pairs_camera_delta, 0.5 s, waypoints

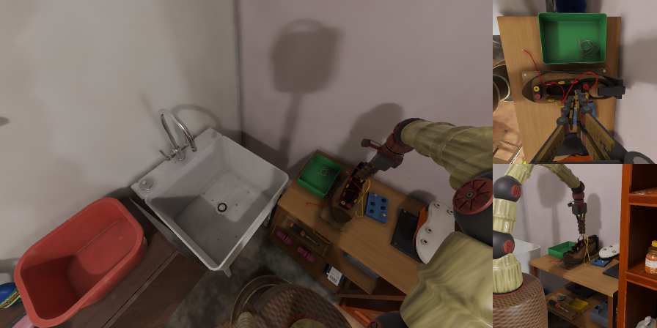R 510 52 761, 6 53 84, 62 -68 39, 1. Base. Head 39 54. Camera 841, 0 -58 -81

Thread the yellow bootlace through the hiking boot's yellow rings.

position x=-2 y=-2 z=-5 rotation rx=-3.3 ry=-2.2 rz=+1.6 grip=-1 | base forward=+0 left=+0 turn_left=+0.0 | head pan=-0.1 tilt=+0.0
